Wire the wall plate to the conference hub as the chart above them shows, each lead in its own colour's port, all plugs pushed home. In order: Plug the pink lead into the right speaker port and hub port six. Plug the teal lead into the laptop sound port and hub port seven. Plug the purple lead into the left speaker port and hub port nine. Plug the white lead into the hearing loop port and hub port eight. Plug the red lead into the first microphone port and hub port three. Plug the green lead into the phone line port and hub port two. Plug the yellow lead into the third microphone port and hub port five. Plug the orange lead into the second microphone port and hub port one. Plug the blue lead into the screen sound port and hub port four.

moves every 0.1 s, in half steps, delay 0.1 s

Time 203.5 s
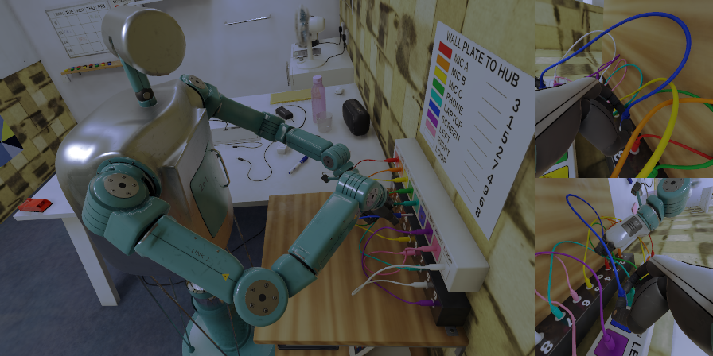C537 R558648391563577486507512599002t518534607i519558608m506545563e475622330 L557680423564577503509488599002t518466606i519442608m506455563e481628497

R517508498 L533528461
R513506498 L528518479
L517510494t501492496i501508496
R502500501 Lt500495498i500505498
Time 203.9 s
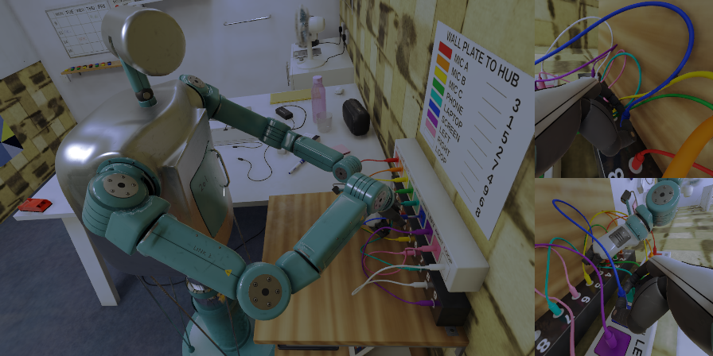C537 R562650391563577486507512599002t518534607i519558608m506545563e476621332 L564685416564576503509488599002t518466606i519442608m506455563e485628484

Lt500496498i500504498
Lm500500501
hold
hold
Ri501495497m500500501 Lt500495498i501505498
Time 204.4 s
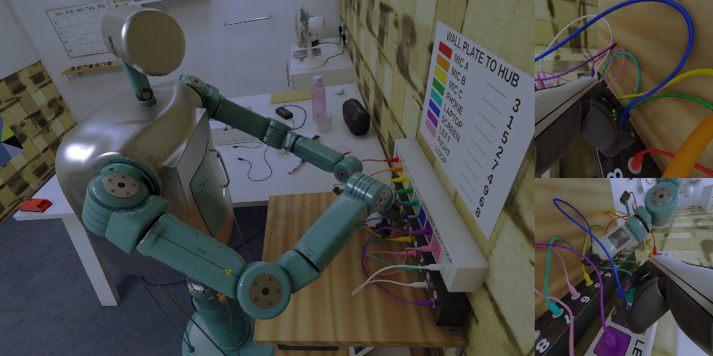C537 R562649391563576487507512599002t518534607i519558608m506545563e477621332 L564685416565576503509488599002t518466606i518442608m506455563e485628483

R503502499t501507497i501492496 L503502499499502502500t501492496i502508496
R507504499t501508496i501491495 L505504498500504504500t501491495i502509495
Rt501509496 L507504499
R504500500m500500499 L505502498500502500500
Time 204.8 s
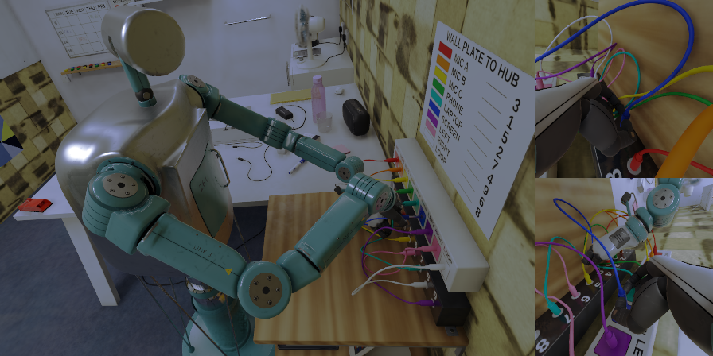C537 R562650391563576486507512599002t518534607i518558608m506545564e477621332 L564686416563577502511488599002t518466606i519443608m506455563e486627482

R504500500 L504500500m500500499
R504500500 L504500500
R504500500 L504500500
R505500498 L504500500
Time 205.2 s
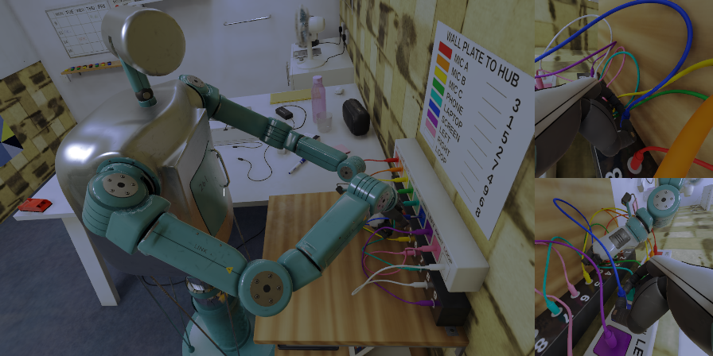C537 R563650391563576487507512599002t518534607i518558608m506545563e477620333 L565686416563577502512488599002t518466606i519443608m506455563e486626481

R505500498 L504500500
R505500498 L505502498
R507500499 L508502498
R507500499 L508500498
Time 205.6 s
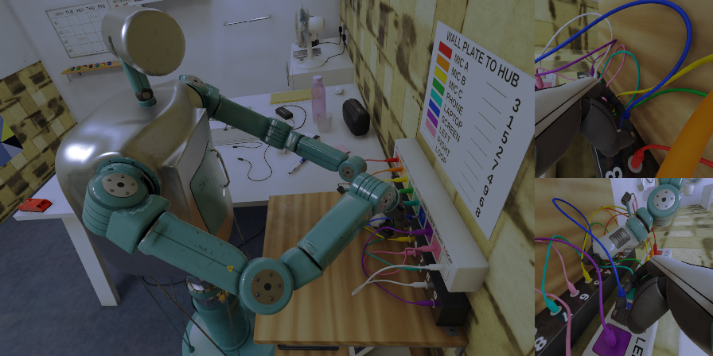C537 R565650391563576487507512599002t518534607i518558608m506545563e478620333 L566686415563577502512488599002t518466606i519443608m506455562e487626480

R507500499 L507500499
R505500498 L506502501
R504500500t501510495i502490495
Rt501512494i502489494
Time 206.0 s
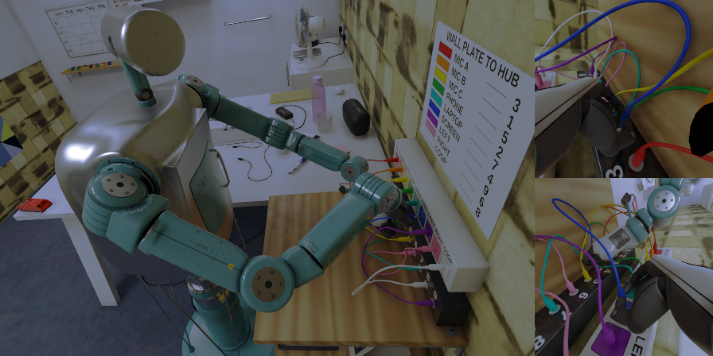C537 R565650391563576487506512599002t518534607i518558608m506545563e478619334 L568686415563577502512488599002t518466606i519443608m506455562e487625478

Rt502514492i503487492
Rt501516491i503486491 Lt501490495i501509495
Rt502519489i504483489
R503500499501500503500t503523485i505479485 L500500500501500503500t501488494i502511494
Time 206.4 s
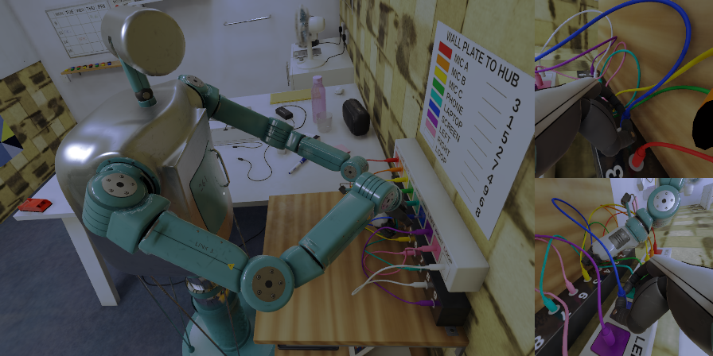C537 R566650391563576487506512599002t518534607i518558608m506545563e478619334 L568686415564577502512488599002t518466606i519443608m506455562e487625478

R501500498i505479484
R501500498501500503500t503524484i505478484 L500500500501498503500
R503500499 L501500498501500503500t501487493i500512492
R503498499499502502500t502521487i504481487m500501499 L502500497501500503500t502484492i500514491
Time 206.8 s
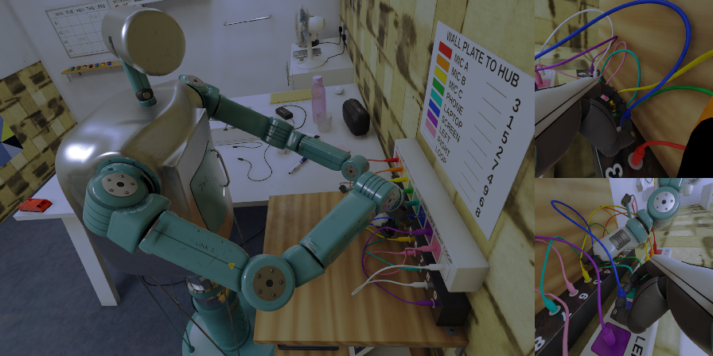C537 R566650391562577487506512599001t519534607i518558608m506545563e479619334 L568686416562578502511488599001t518466606i522443608m506455562e488625478

R503498499499502502500t502520488i504482488 Lt502482490i501516489
R504500500501500503500t502522486i504480486 L503498499499500502500t502485492i503514492
R505500498501500503500t502524483i505478484 Lt501487493i502511493
Rm500500501 L504498500501500503500
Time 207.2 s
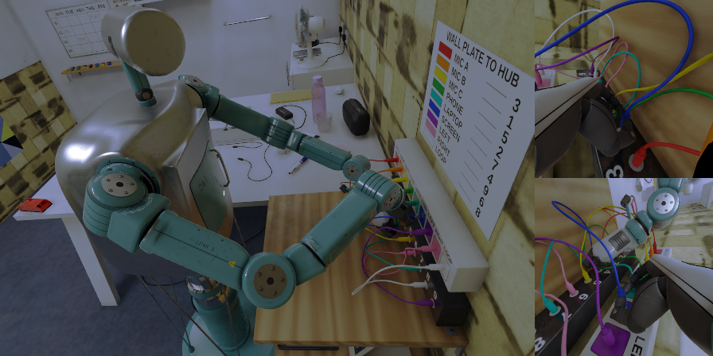C537 R566650391561578487506512599002t519534607i518558608m506546562e479618335 L568686415561579502512488599002t518466607i518443608m506455562e488624477

R506498497499500502500 L504498500501500503500
R508498498 L506498501t501486492i503513492
R508500498499502502500 L507500499
R509500496 L507498499t501485492i503514492
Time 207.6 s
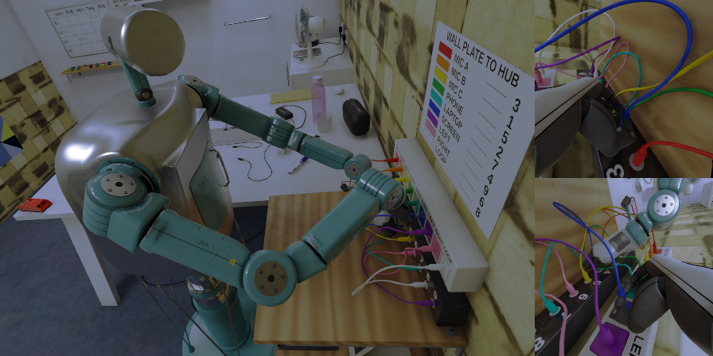C537 R566649391559579487506512599002t519535607i518558608m506546563e480617336 L568685415560580502512488599002t518466607i518443608m506455562e489624476

R511500497500500500500 L509498500t502482490i504516490
R513498498 L510498499t502480488i504518488
R511498497 L510498499t502478486i504520486
R511498497 L512498500t502476484i505521484
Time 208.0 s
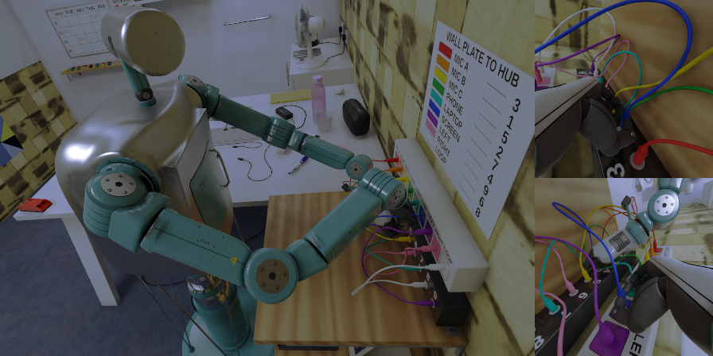C537 R567649391559580487506512599002t519534607i518557608m506546563e480617336 L569685415560580502512488599002t519466607i518443609m506455562e489623475

R513498498 L512498500i505522483
hold
R511498497 L509498500
hold
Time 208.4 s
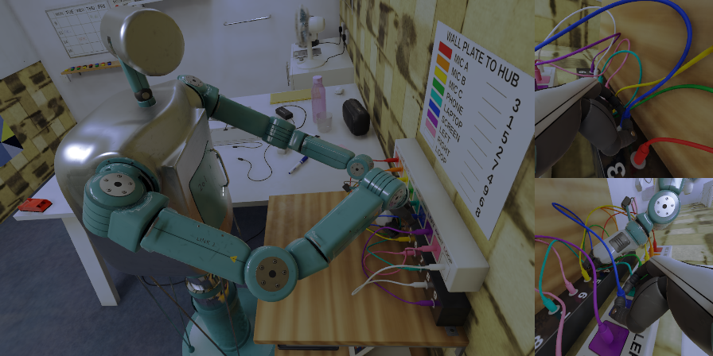C537 R567649391559580487506512599002t520534607i519557608m506546563e481616337 L570685415560580502512488599002t519465607i519443609m506455562e489623474

hold
R506500497t500515492i503487493 L504500500t502477485i505521485m500500501
R501500498t500501499i500498499 L500500500t500486491i502512491m500501505
Rt500499500i500501500 Lt499498498i500500497m500499507
Rt500498500i500502500 Lt498503500i498495499m500501510
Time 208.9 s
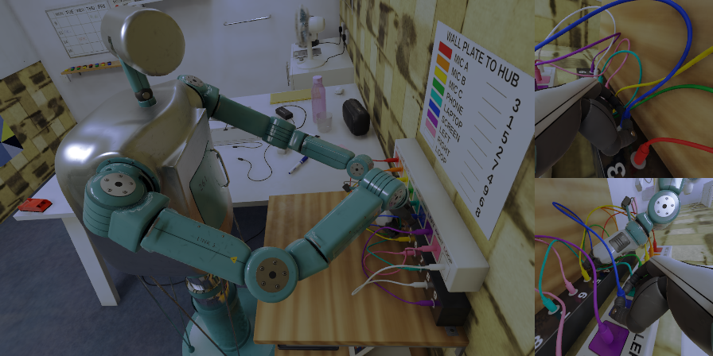C537 R567649391559579487506512599002t519534608i518557608m506546563e481617337 L570685415560580502512488599001t519465607i520443609m506456564e489623474

Rt500498500i500503500 Lt498504501i494494500
R499500502t500497500i500503500 L497500501i497495500
R490504501499500497500i500503500 L491504504499498497500t500502500i499498500m500500502
R481506501499502493500t498504499i500497500m500498511 L482508504499498493500t500497499i500503500
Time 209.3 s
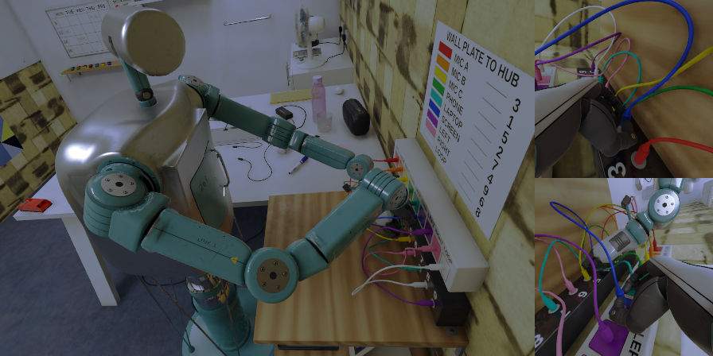C537 R568649391559579486506512599006t520532607i518560608m506546563e481617337 L570685415560580502512488599006t517468607i518438608m506457573e489623475

R478506499499502493500t498506499i500495500 L478506502500498491500t500494499i500504500
R482506499501500494500 L480506503499498493500t500495499i500505500
R490504501500500496500i501495500 L487504502t500497500i500505500
R496502500t501502498i501496498 Li500505500
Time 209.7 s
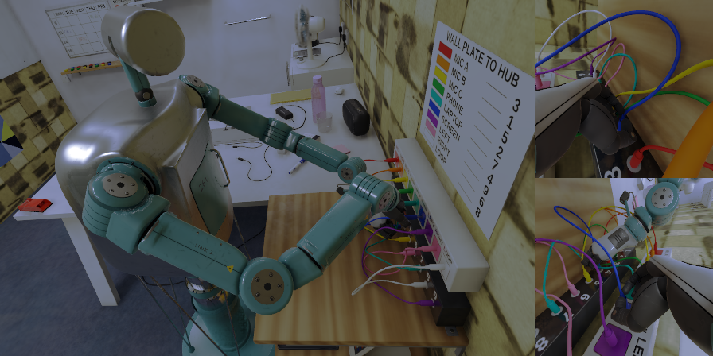C537 R564650391563577486508512599001t518535607i518558609m506543573e477620333 L566686416564577503509488599001t517464606i518440608m506456574e486627481

Rt501507495i502492495m500500498 Li500505500
Rt502513492i503488491m500500497 Lt500499500i500505500
Rt501510495i502490494m500500497 Lt500498500i500501500
Rt500506497i501493497m500500497 Lt501498498i501503498
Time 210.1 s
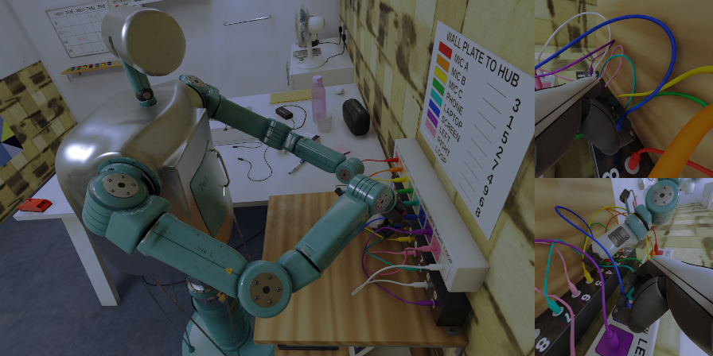C537 R563651391563576486508512599000t518537605i519555607m506544572e477621333 L565687416564576503509488599000t517464607i519446608m506456574e486627481

R504498500m500500497 L504498500t501492495i502509495m500500497
R507498499t501506497m500500497 L507498499t502487492i503514492
R512498500500500500500t501508497i502492496m500500497 L510500499t502485491i503515490m500500497
R514500499t501509496i502491495m500500497 L513500498t502485491i502514490m500500497
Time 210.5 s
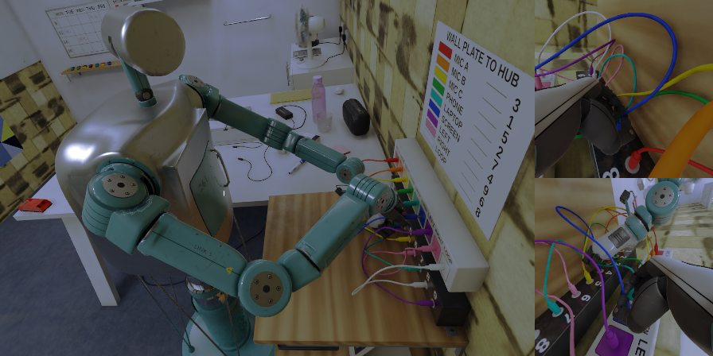C537 R563651391563576486508512599000t518538605i519554607m507544569e477621333 L566687416564577503509488599000t518462605i520447607m506456573e486627481

R516500500t501511495i502489494m500500497 L514498496t502484491i503514490m500500497
R516500500t500513494i500488493m500500497 L516496495i503514491m500500497
R516498495t501514492i501487492 L516496500m500500497
R518498492t502516491i503486491m500501498 L517496503i503514492m500500497
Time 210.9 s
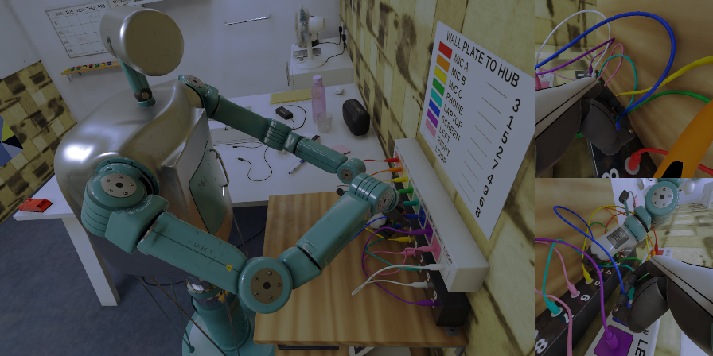C537 R564651391563576486508512599000t519538605i519553606m507544565e478620334 L566687415564577503510488599000t519461604i520448605m506456569e486627479

R519498495 L518496501m500500497
R519498499t501515492 L518496496m500500497
R520498497 L519496499m500500497
R519498495 L519496503
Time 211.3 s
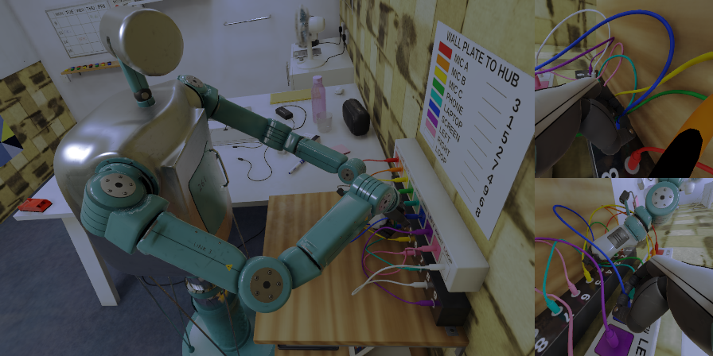C537 R565651391563576486508512599000t519538604i519552606m507545563e478620334 L567687415564577503510488599000t519461604i519448605m507456565e487626478

R521498496 L521496500
R523498499 L521496496t501485493m500499499
R524498497 L520496497
R521498496 L520496502
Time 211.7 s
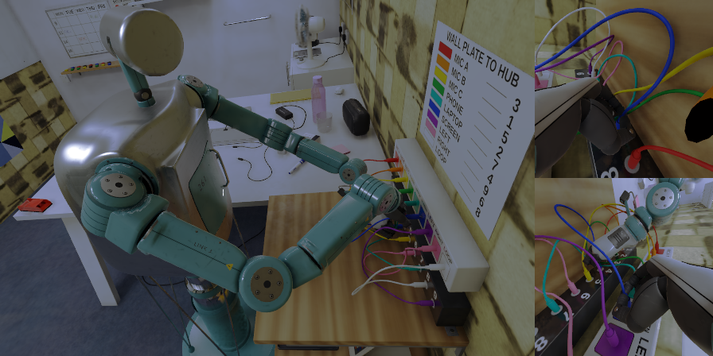C537 R566651391563576486508512599000t519538604i519552606m507545563e478620335 L568687415564577503510488599000t519461604i519449605m507456563e487626477

R520498497 L521496500
R521498500 L520496497
R519498499 L520496497
R522496498 L519496499
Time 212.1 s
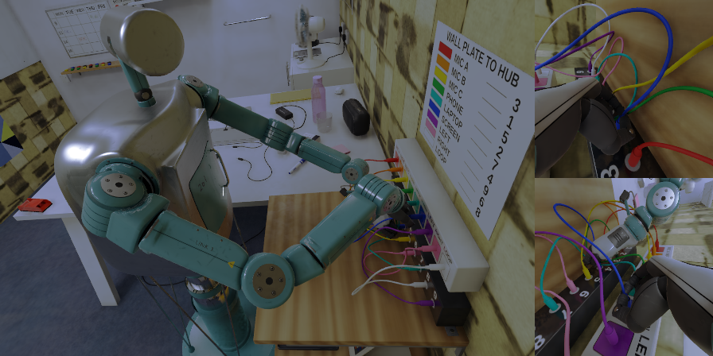C537 R567651391563576486508512599000t519538604i519552606m507545563e479619336 L569687415564577503510488599000t518461604i519448606m507455562e488625476

L519496499
R520496497
R513496498 L512494500
R505494498 L504492500
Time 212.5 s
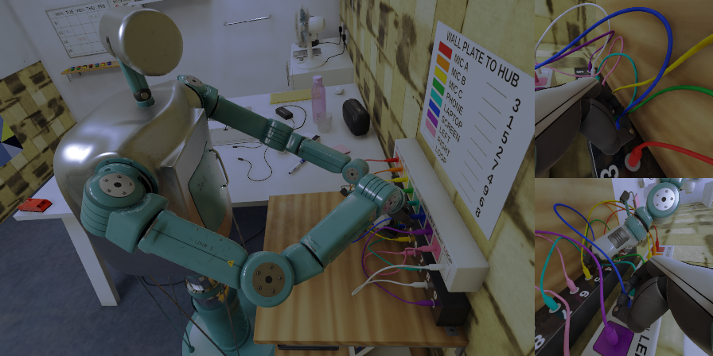C537 R567651391563576486507512599000t519538603i519552605m507545563e479619336 L569688415564577503510488599000t519461603i520449605m507455562e488625475

R505494498 L504492500
hold
hold
hold
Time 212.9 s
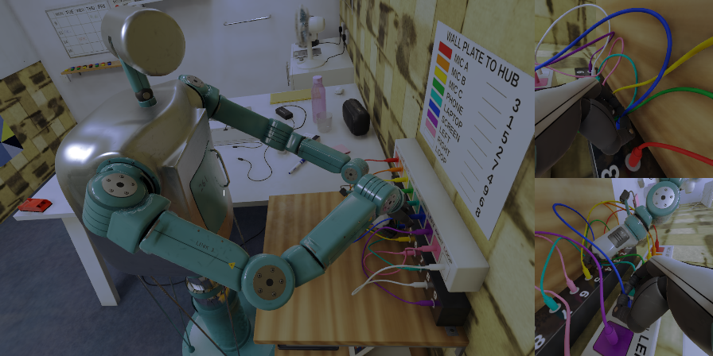C537 R567651391563576486508512599000t519539604i519553606m507545563e479619335 L569687415564577503510488599000t518461604i519448606m507455562e487626477

R504496500t501513494i502488493m500500501 L504494500t502487493i503512492m500500501
R503496499t500505498i501497498m500498503 L503494499t501495497i501503497m500500504
R503496499t499496503i499507501m500499507 Lt500504501i499493501m500501510
R502496501t499492503i498510501 L500492500t499508503i498489502m500500507
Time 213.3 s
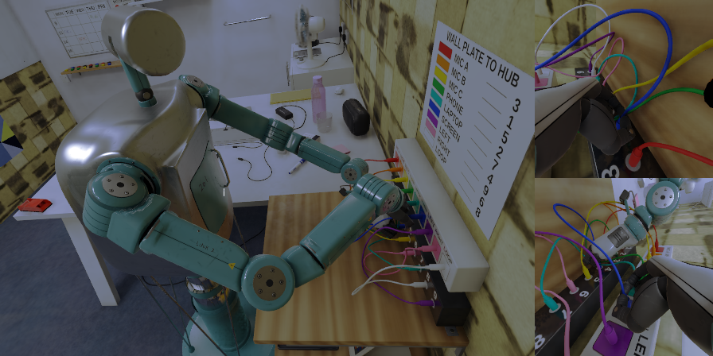C537 R567651391563576486508512599000t519538604i520553606m507544564e479619335 L569687415564576503509488599000t518461604i519448606m507455564e487626477

R495488502t499491503i498510501m500500506 L491482500t499509504i498489502m500500504
R485482503t499494501m500500506 L476472503t499506502i499492501m500500502
R467474502t500498499i500502500 L459454512t500502500i500498500e492500564
R453468502t500501499i500499500 L447438521m500501503
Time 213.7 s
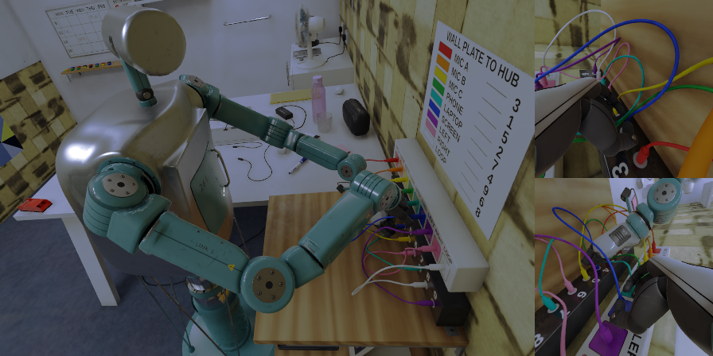C537 R566649391563576486508512599008t518530607i518564608m507543572e478619334 L567683416565576503509488599009t518470608i518436608m507456571e487626481

R438468496 L437426531t500499499
R430470493 L434420537500498500500i500501500
R433474493 L437424538
R442480493 L444434535
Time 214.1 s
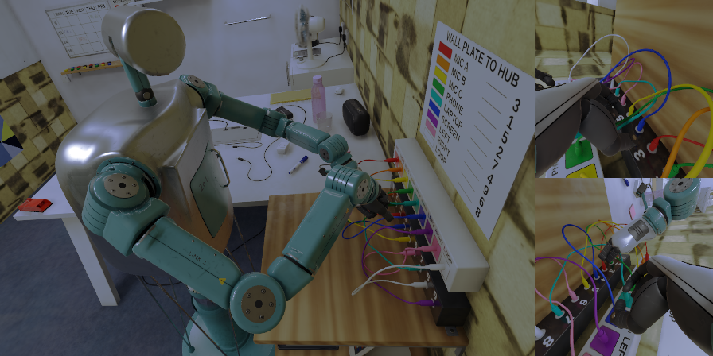C537 R551641390563576486508512599007t518531606i518563608m507543574e474621326 L553666423565576504508488599007t518469607i518437608m507457574e483625499

R458488493 L459452528
R472492493 L474468518
R486496497 L486484508
hold
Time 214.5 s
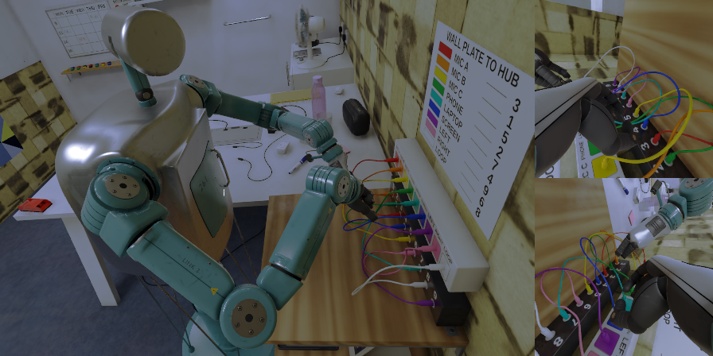C537 R543639389563576486508512599007t518531606i518563608m507543574e470622321 L545657428565576504508488599007t518469606i518437608m507457574e480622509

hold
hold
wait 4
R487496495t499494500i499506500 L491484500t499506500i499494500
R470492488t499489501i499512500 L478468502t499511501i499489500
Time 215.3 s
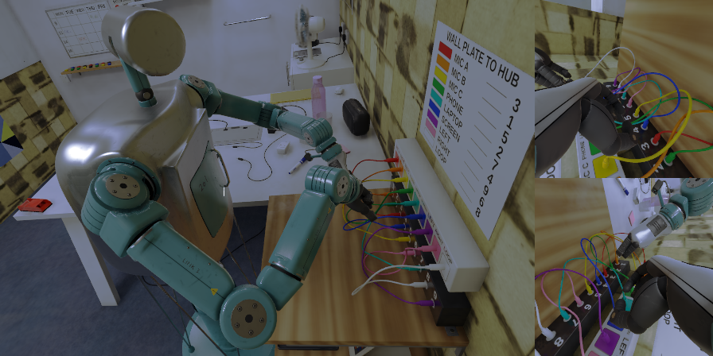C537 R543639389563576486508512599007t518531606i518563608m507543574e470622321 L544657428565576504508488599007t518469606i518437608m507457574e479622509

R452490480t497486501i498514500 L458452509t497514501i498486499
R437488474t499490501 L438444513t499510500
R422484468t499495500 L416448524t498505500
R412482465 L403456531t501502499
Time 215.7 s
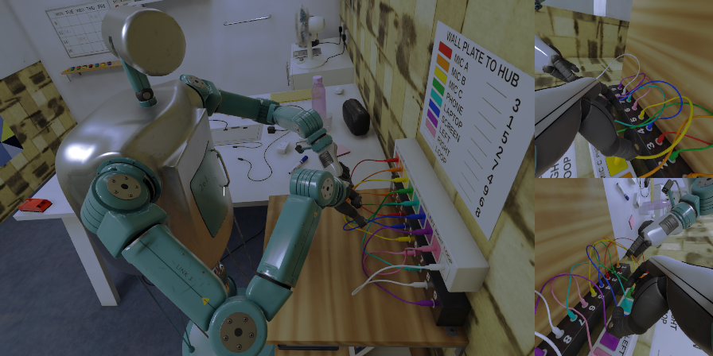C537 R533637385563576486508512599027t515518607i516576608m507543574e465623315 L536647429565576504508488599027t515482607i516424607m507457574e478620514

R417484468 L404468533t500501500
R431486471 L412480531
R450490479 L435490523
R467494486 L457494515
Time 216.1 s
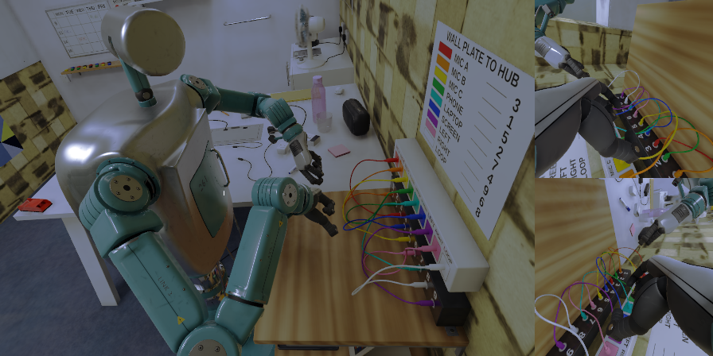C537 R516633378564576486508512599029t516517607i516578608m507543574e456621305 L516640436565576503509488599029t516484607i516422607m507457574e471617524

R483498493 L479498509
hold
hold
L500500500
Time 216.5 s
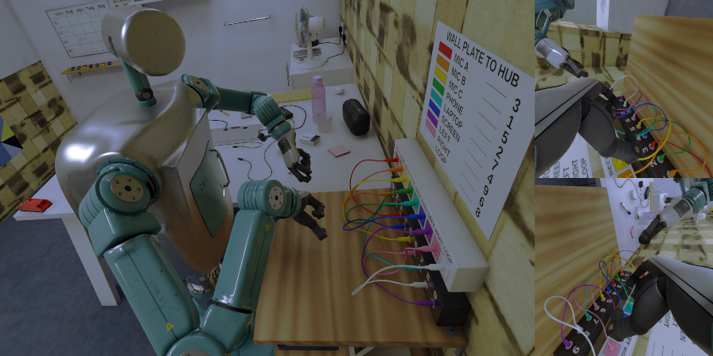C537 R511632376563576486508512599029t516517607i516578608m507543574e453620302 L510639438565576504508488599030t516484607i516422607m507457574e468616527

hold
hold
hold
hold
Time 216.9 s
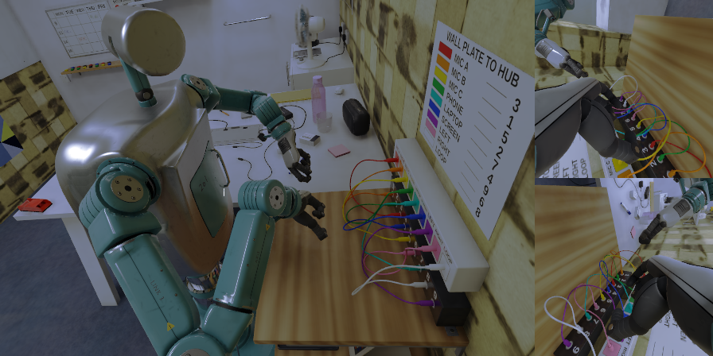C537 R512632377563576486508512599029t516517607i516578608m507543574e453620302 L510639438565576504508488599030t516484607i516422607m507457574e468616527

hold
hold
hold
hold
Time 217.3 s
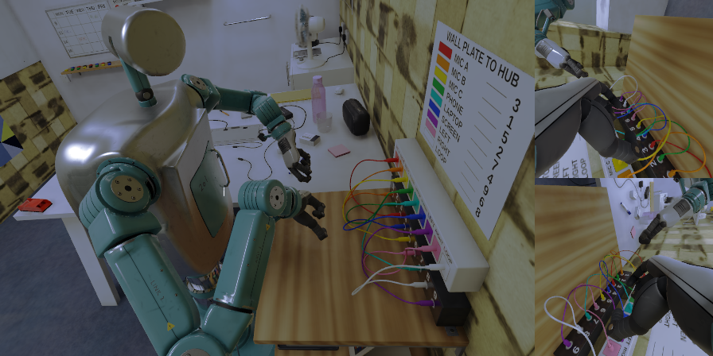C537 R512632377563576486508512599029t516517607i516578608m507543574e453620302 L510639438565576504508488599030t516484607i516422607m507457574e468616527

done
